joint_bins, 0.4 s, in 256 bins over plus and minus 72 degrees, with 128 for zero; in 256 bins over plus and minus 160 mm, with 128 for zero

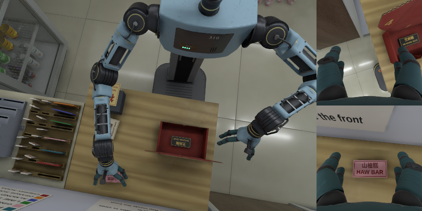R joints 39 34 -32 71 37 -57 101, 680 -311 912, 63 5 -78, 7 -100 0, 112, tips 19 -66 131, 19 66 131, -19 66 131, -19 -66 131. L joints 44 64 -45 127 63 -79 124, 472 208 1021, 41 -18 -89, -35 -94 3, 112, tips 19 66 131, 19 -66 131, -19 -66 131, -19 66 132. Torso joints 757. Base. Camera 531 -107 1919, -21 -3 -98, -12 99 0

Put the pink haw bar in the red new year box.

128 126 127 123 126 131 128 255 128 128 128 128 128 128 128 128 128 128 128 128 128 128 128 128 128 128 128 254 128 128 128 128 128 128 128 128 128 128 128 128 128 128 128 128
